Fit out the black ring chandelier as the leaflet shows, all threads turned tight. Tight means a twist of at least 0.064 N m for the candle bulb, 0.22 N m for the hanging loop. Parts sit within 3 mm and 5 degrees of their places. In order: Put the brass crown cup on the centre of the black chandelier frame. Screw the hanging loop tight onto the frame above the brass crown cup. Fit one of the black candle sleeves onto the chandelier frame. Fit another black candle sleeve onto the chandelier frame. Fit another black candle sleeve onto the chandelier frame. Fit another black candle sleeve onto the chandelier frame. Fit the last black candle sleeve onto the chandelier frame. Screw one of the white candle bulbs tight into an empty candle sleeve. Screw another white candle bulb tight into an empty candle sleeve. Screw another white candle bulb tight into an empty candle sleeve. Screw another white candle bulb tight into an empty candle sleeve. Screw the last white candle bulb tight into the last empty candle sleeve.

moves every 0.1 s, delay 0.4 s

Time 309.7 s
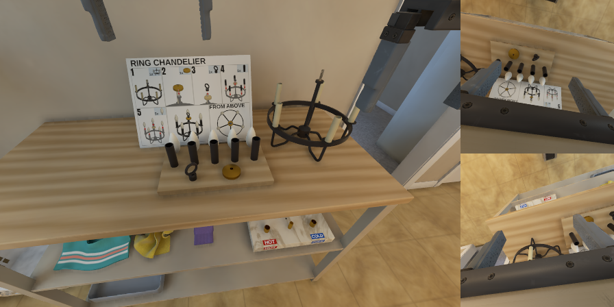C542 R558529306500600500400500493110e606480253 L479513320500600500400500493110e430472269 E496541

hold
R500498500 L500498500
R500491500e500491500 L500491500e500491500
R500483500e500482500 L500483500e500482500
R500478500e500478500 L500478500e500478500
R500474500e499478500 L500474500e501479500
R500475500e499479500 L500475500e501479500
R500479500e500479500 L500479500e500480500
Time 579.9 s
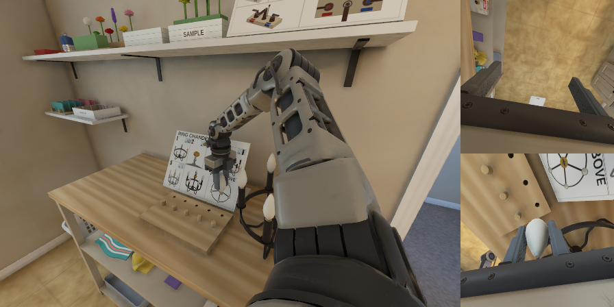C524 R493591396500600500567500574033e530502344 L415519257500600500453500412110e432478189 E438524

R514484467499467500500
R517495464500463499500e532492481
R519501464500460499500e532495481
R522504467499459500500e535501483
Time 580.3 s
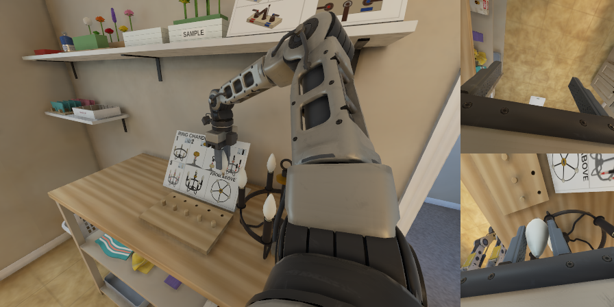C524 R496572388500600500545500589033e540492336 L415519257500600500453500412110e432478189 E438524

R526504472499459500500e536506483
R531505478499459500500e535509482
R535504484499459500500e533510481
R539504490500459500500
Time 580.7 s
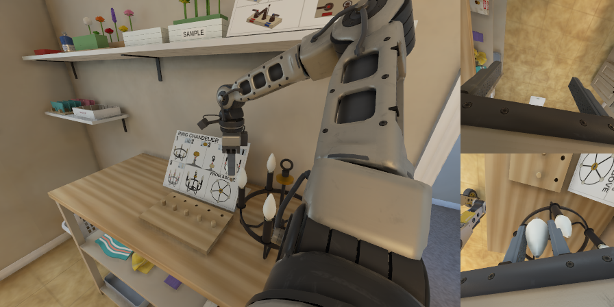C524 R505571373500600500487500599033e556490328 L415519257500600500453500412110e432478189 E438524

R541504494500460500500
R540504496500462499500
R536503498500466499500
R527502498500474500500
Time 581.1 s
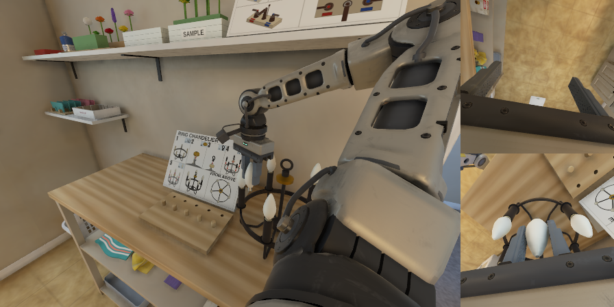C524 R521573365499600500431500572033e571495319 L415519257500600500453500412110e432478189 E438524

R518501499500483500500
R509501499500491499500
hold
hold
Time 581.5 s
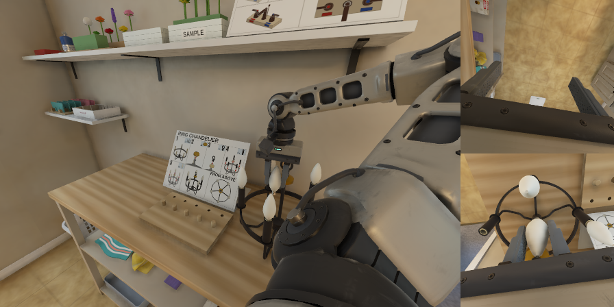C524 R536574364499600500405499530033e581500310 L415519257500600500453500412110e432478188 E438524

hold
hold
B491500500
B476500500
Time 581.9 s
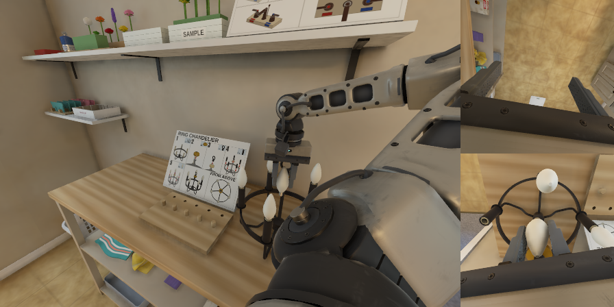C524 R538575363500600500403500522033e582501309 L415519257500600500453500412110e432478188 E438524

B461500500
B452500500
B449500501
B453500501
B464500500
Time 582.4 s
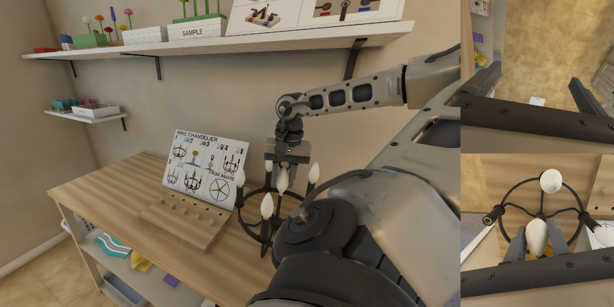C525 R539575363501600500403501523033e585501308 L415519257501600500453500412110e435478187 E438524

R499500501 B479500500
hold
hold
hold
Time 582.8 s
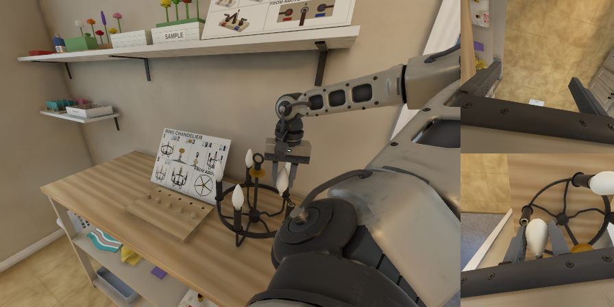C524 R538575363500600500403500523033e583501309 L415519257500600500453500412110e433478188 E438524

hold
hold
hold
hold
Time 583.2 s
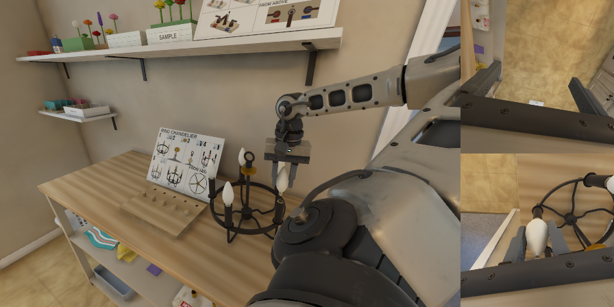C525 R538575363500600500403500523033e582501309 L415519257500600500453500412110e432478188 E438524

R504507506
R508514512
R507515513
R506512511
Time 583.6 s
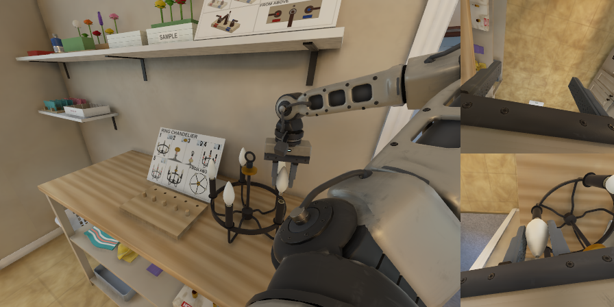C524 R538575363500600500403500523033e582501309 L415519257500600500453500412110e432478188 E438524

R503507506
hold
hold
hold
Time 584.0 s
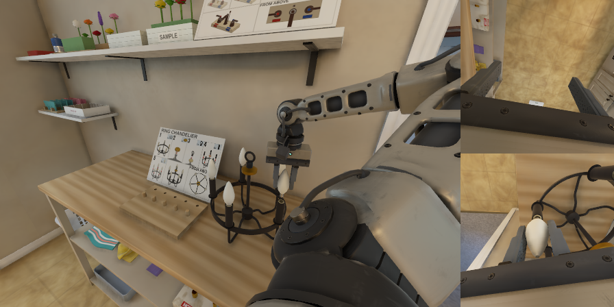C524 R541580368500600500403500523033e582503313 L415519257500600500453500412110e432478188 E438524

R500502500
R500504500
R500506500
R500506500
R500505500
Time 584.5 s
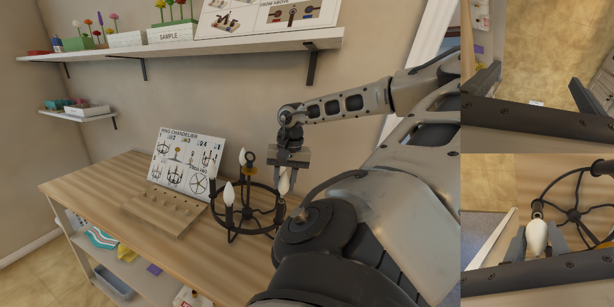C524 R541581369500600500403500523033e582504314 L415519257500600500453500412110e432478188 E438524

R500505500
R500506500
R500506500
hold
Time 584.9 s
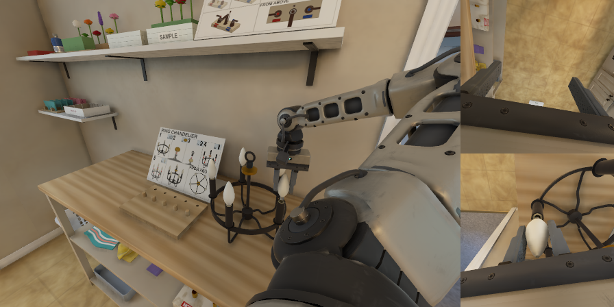C524 R541584369500600500403500523033e581504314 L415519257500600500453500412110e432478188 E438524

hold
hold
hold
hold
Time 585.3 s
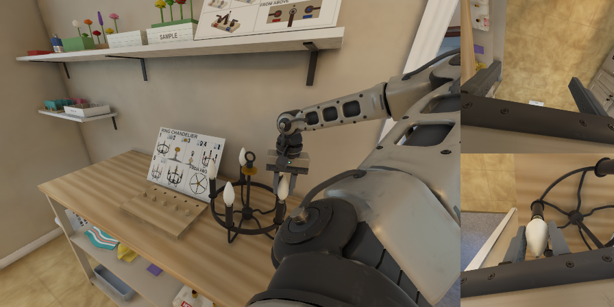C524 R541586369500600500403500523033e581505315 L415519257500600500453500412110e432478188 E438524

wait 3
R499500500500513500500
R499500500500528500500
R499500500500540501500
R500500500500549501500
R500500500500554500500
R500500500500555500500
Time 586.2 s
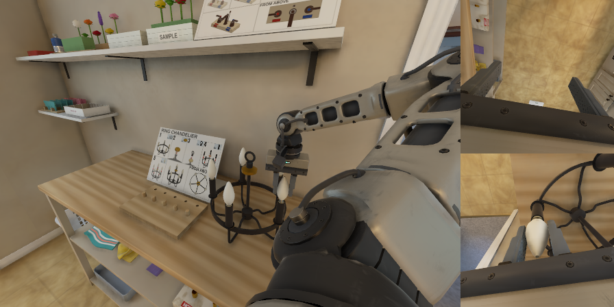C524 R541586369500600500409500542033e580503315 L415519257500600500453500412110e432478188 E438524

R500500500500554500500
R500500500500554500500
R500500500500555500500
R500500500499555501500
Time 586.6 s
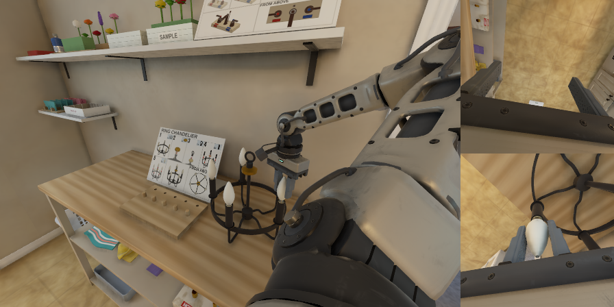C524 R541586369500600500467500594033e576497315 L415519257500600500453500412110e432478188 E438524

R500500500499555501500
R500500500499554500500
R500500500499554500500
R500500500500555500500
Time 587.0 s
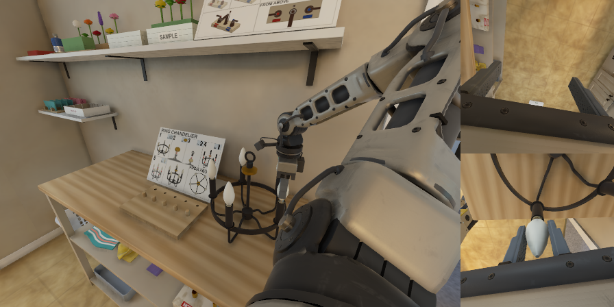C524 R541586369499600500548500588033e569491316 L415519257500600500453500412110e432478188 E438524

R500500500500555500500
R501500500499554500500
R501500500499554500500
R500500500499554500500e481494503
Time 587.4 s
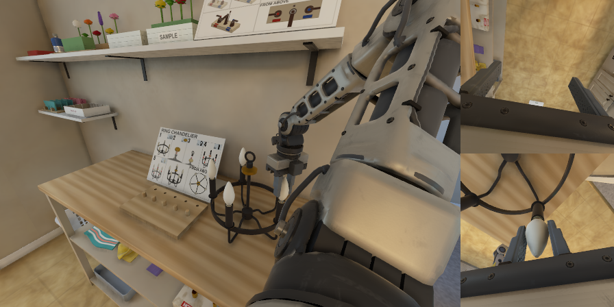C524 R541586369499600501597501523033e559484317 L415519257500600500453500412110e432478189 E438524

R500500500499554500500e493498501
R500500499500554500500e499499500
R500500499500555499500e500500500
R500500499499555500500e500501501
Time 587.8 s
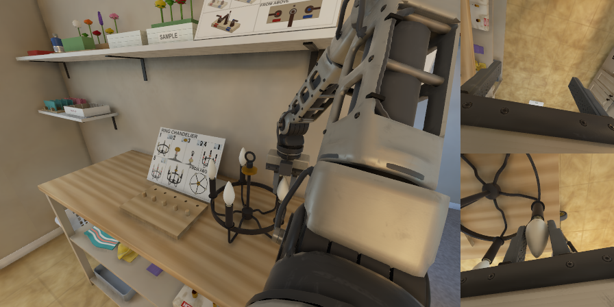C524 R542586369499600501582501443033e549480319 L415519257500600500453500412110e432478189 E438524

R500501499499554500500e500501501
R500501499499555500500e500500501
R500501499499555500500e500500500
R500501499499553500500e500500500
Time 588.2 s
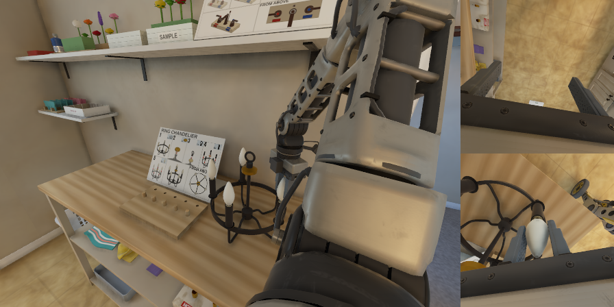C524 R542586369500600501513501401033e549480318 L415519257500600500453500412110e432478188 E438524

R500501499499544500500e500500500
R499500500500533500500e500500500
R500500500500518500500
hold
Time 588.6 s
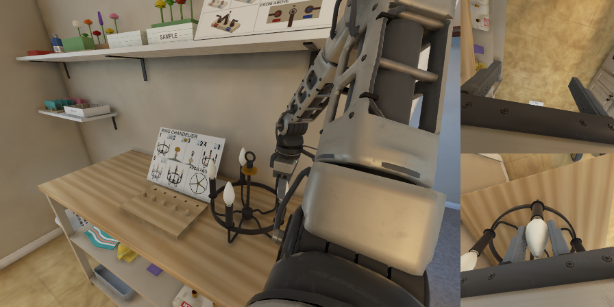C524 R542586369500600501436501424033e548480319 L415519257500600500453500412110e432478188 E438524

hold
R500500500500500501510
hold
hold
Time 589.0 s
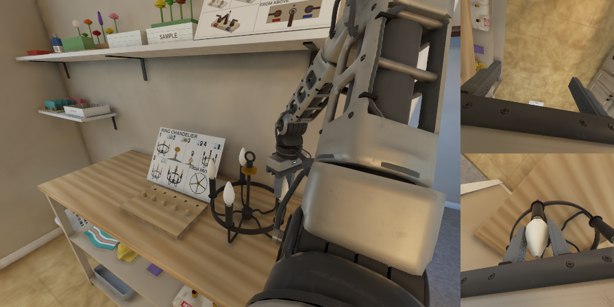C524 R542586369501600501415501447033e548480319 L415519257500600500453500412110e432478189 E438524

hold
R500500500500498500500
R500500500500487500500
R500500500500474500500
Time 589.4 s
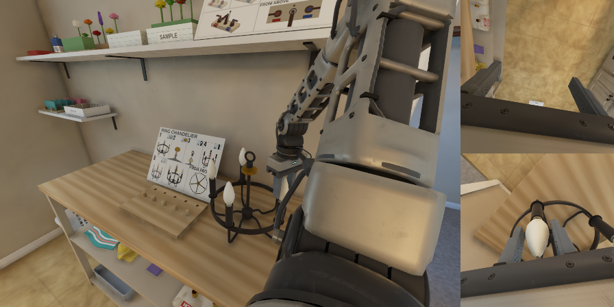C524 R541586369500600500415500447043e549480319 L415519257500600500453500412110e432478189 E438524

R500500500500460500500
R500500500500449500500
R500500500500445500500e528513497
R500500501500445500500
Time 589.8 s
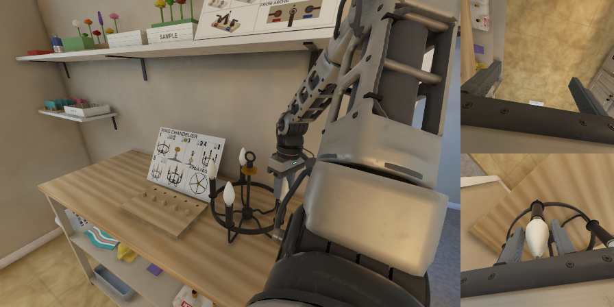C524 R542586369500600500428500431043e551481318 L415519257500600500453500412110e432478189 E438524

R500501501501445500500
R499501500501445500500
R500500499500445499500
R500500499500445499500e520517498
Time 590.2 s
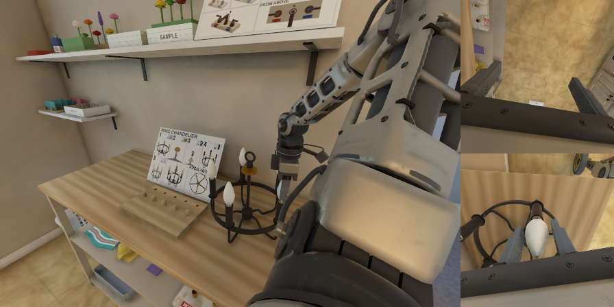C524 R542587369499600500500500400043e563487317 L415519257500600500453500412110e432478188 E438524

R500500500500445500500
R500500500500445500500
R500500500501445500500
R500500500500445500500
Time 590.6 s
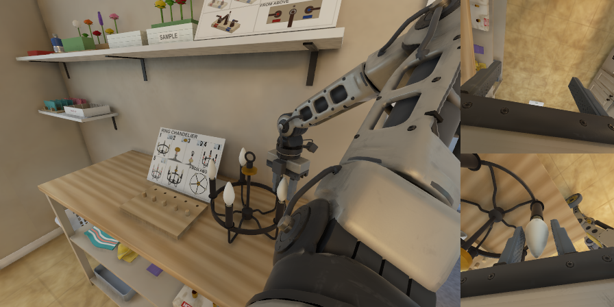C524 R541587369500600500575500434043e572493316 L415519257500600500453500412110e432478188 E438524

R500500500500445500500
R500500501500444500500
R500500500500444500500e510516500
R500500500501445500500
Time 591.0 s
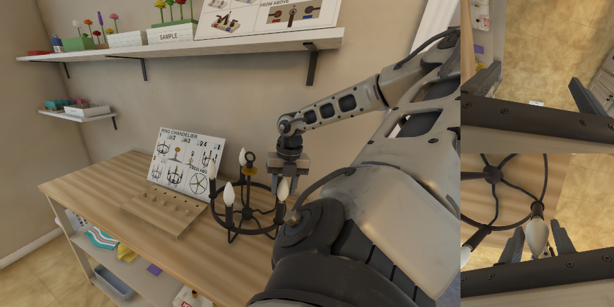C524 R541587369500600500599500513043e578500315 L415519257500600500453500412110e432478189 E438524

R500500500501445500500
R500500500500444500500
R500500500500444499500
R500500500500447499500e506512500
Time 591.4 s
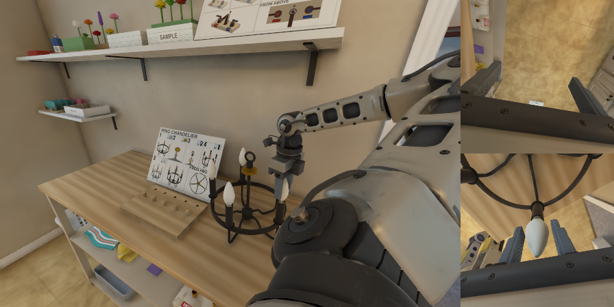C524 R541587369499600500555500583043e583506315 L415519257500600500453500412110e432478188 E438524

R500500499500456500500
R500500500500467500487
R500500500500481500500
hold
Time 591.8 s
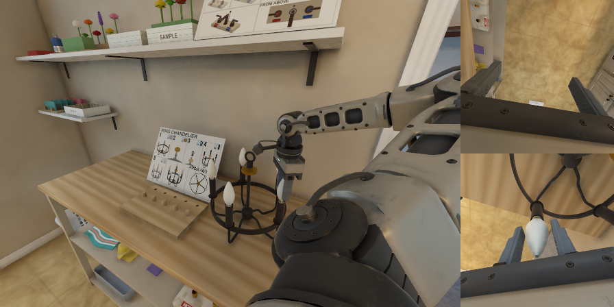C524 R541587369500600500475500597043e585511315 L415519257500600500453500412110e432478188 E438524

hold
hold
hold
R500501500500513500500
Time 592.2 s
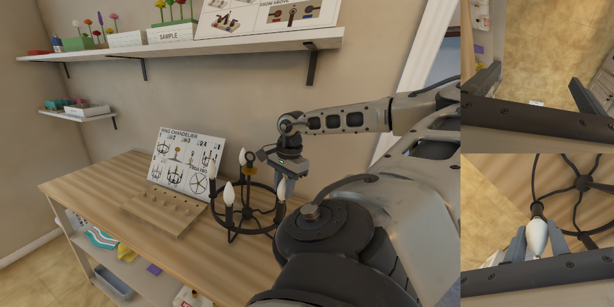C524 R541586369500600500445500584033e586513315 L415519257500600500453500412110e432478189 E438524

R500501500500528500500
R500501500500541500500
R500501500500551500500e496492500
R500501500500555500500
R500501500500555501500
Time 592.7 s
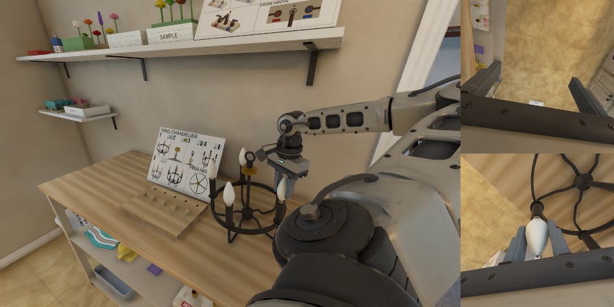C524 R541587369500600500458499591033e585512315 L415519257500600500453500412110e432478189 E438524

R500501500500555501500
R500501500499556500500
R500501500499556500500e493489501
R500501500499555500500
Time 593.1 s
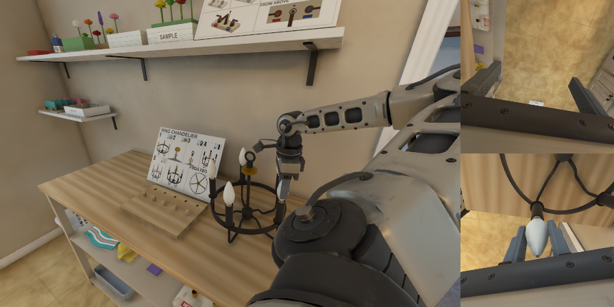C524 R541587369500600501533499594033e583507315 L415519257500600500453500412110e432478189 E438524

R500501500500555500500
R500501500500556500500
R500501500500556501500
R500501500500555501500
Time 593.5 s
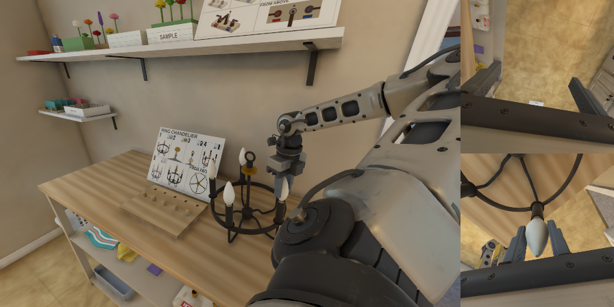C524 R541587369500600500593500537033e579502315 L415519257500600500453500412110e432478189 E438524

R500501500499555500500
R500501500499556500500e484486502
R500501500500556500500
R500501500499555500500
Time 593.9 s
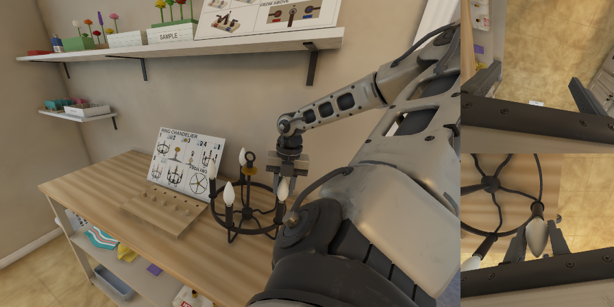C524 R541587369499600501589501455033e573495316 L415519257500600500453500412110e432478189 E438524

R500501500499555500500
R500501500499555500500
R500501500499555500500e477488504
R500501500500554500500
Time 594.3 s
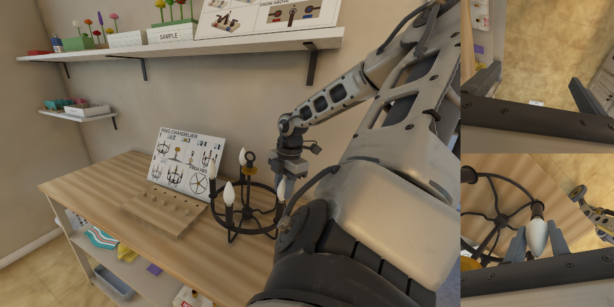C524 R541587369499600501524501403033e565488317 L415519257500600500453500412110e432478189 E438524

R500501500500545500500
R500501500499533500500
R500501500499518500500
hold
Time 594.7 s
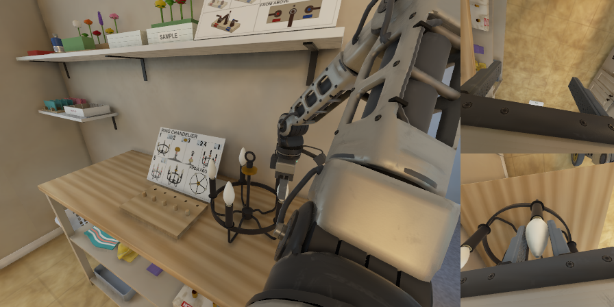C524 R541587369499600501444500417033e554482318 L415519257500600500453500412110e432478189 E438524

hold
R500500500500499500510
hold
hold
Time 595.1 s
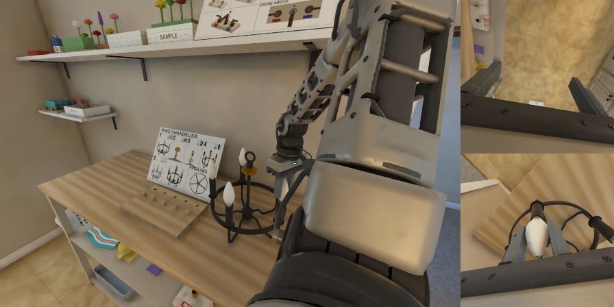C524 R541587369499600500415500448033e549480319 L415519257500600500453500412110e432478189 E438524

hold
R500500500500498500500
R500500500500487500500e510503499
R500500500500474500500
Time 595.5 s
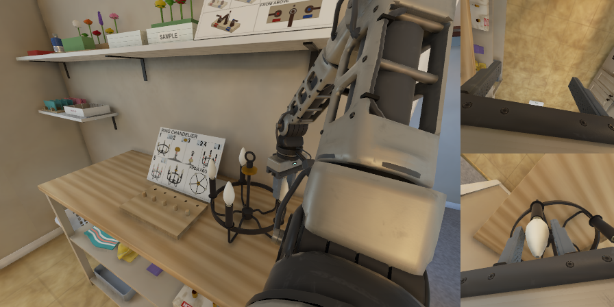C524 R541587369500600500415500447043e549480319 L415519257500600500453500412110e432478188 E438524

R500501500500460500500
R500500500500449500500
R500500500500445500500e526513496
R500500500501445500500
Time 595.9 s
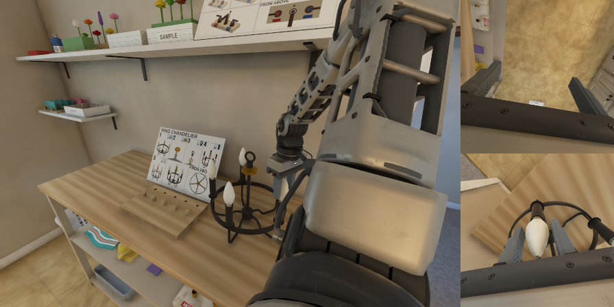C524 R541587369499600500423500436043e553482319 L415519257500600500453500412110e432478188 E438524

R500500500501445500500
R500500500500445499500
R500500500500445499500e521517498
R500500500501445500500
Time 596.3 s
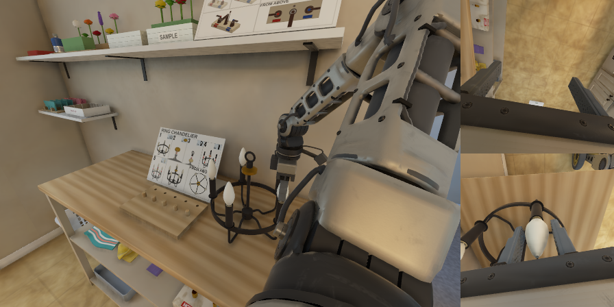C524 R541587369499600500490500401043e564487317 L415519257500600500453500412110e432478188 E438524

R500501500500445500500
R500500500500445500500
R500500500500444500500
R500500500500444500500
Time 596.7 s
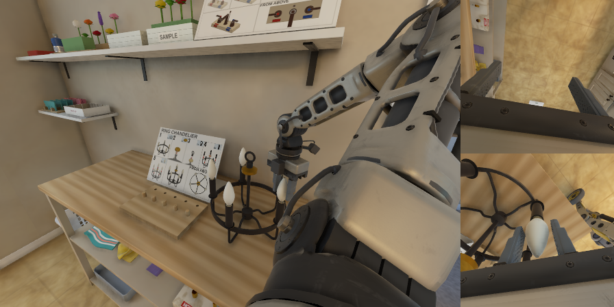C524 R541587369500600500568500427043e573494316 L415519257500600500453500412110e432478188 E438524

R500500500501445500500
R500500500501445500500
R500500500500445500500e510516500
R500500500500445499500
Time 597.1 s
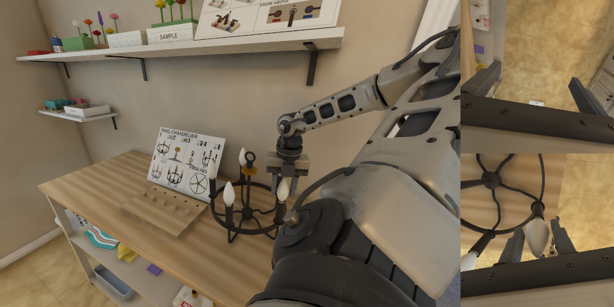C524 R541587369499600500600501503043e578501316 L415519257500600500453500412110e432478189 E438524

R500500500500444500500
R500500499500444500500
R500500500501445500500
R500501500500447500500
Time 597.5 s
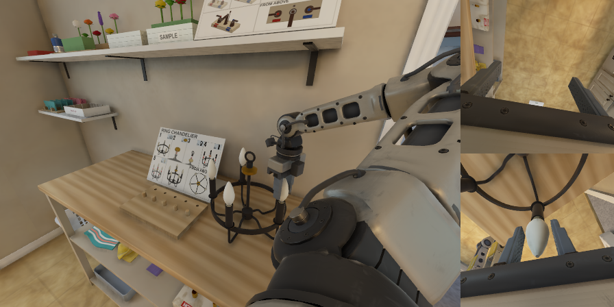C524 R541587369499600500564500577043e583507315 L415519257500600500453500412110e432478189 E438524

R500501500500455500500e505511501
R500500500500466500487
R500500500500482500500
hold
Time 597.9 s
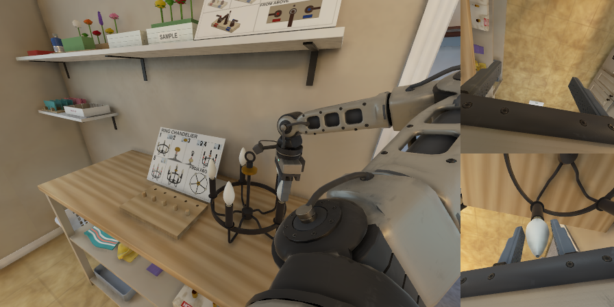C524 R541587369499600500485499599043e585511315 L415519257500600500453500412110e432478189 E438524

R500500500500499500500
hold
hold
R500500500500513500500
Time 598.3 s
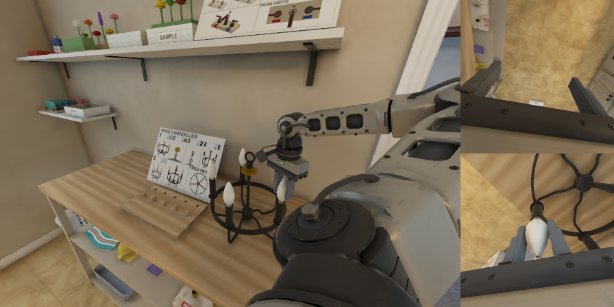C524 R541588369499600500446499584034e586514315 L415519257500600500453500412110e432478188 E438524

R500500500500528500500
R500500500500541500500
R500500500500551500500e496492500
R500500500499555500500
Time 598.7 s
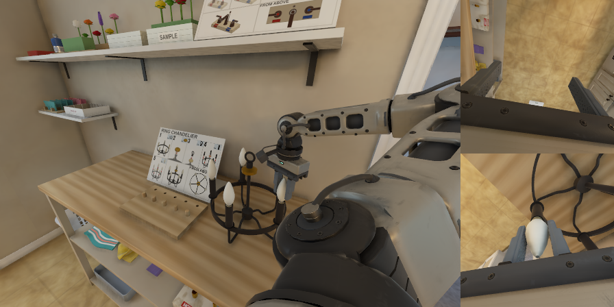C524 R541587369499600500448499585034e586513315 L415519257500600500453500412110e432478188 E438524

R500500500499555500500
R500500500500555500500
R500500500500556500500
R500500500499556500500e493489501
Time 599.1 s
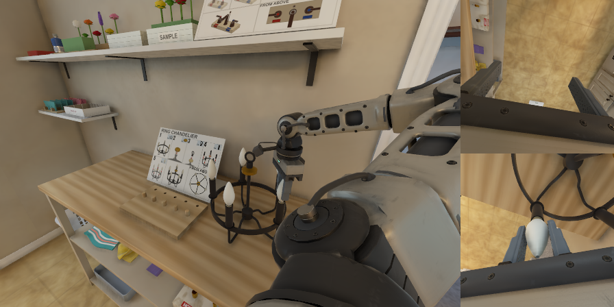C524 R541587369499600501512499599034e584509315 L415519257500600500453500412110e432478188 E438524

R500500500499556500500
R500500500500555501500
R500500500500555501500
R500500500500556500500
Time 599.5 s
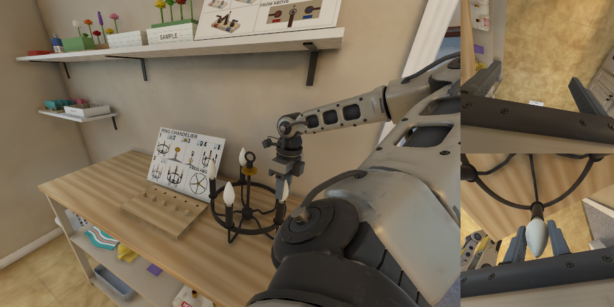C524 R541588369500600501583500556034e580504316 L415519257500600500453500412110e432478188 E438524

R500500500500556500500
R500500500499555500500e487487501
R500500500499555500500
R500500500500555500500
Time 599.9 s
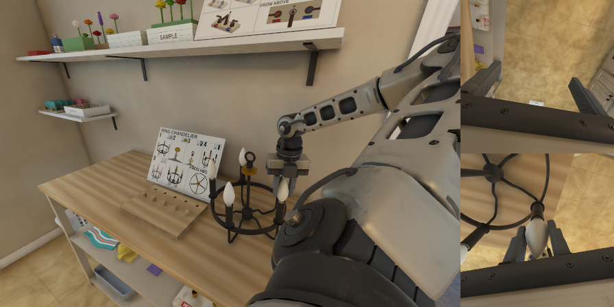C524 R541588369500600500597501475034e575497316 L415519257500600500453500412110e432478188 E438524

R500500500500556500500
R500500500500556500500
R500500500499555500500e479487503
R500500500499555500500
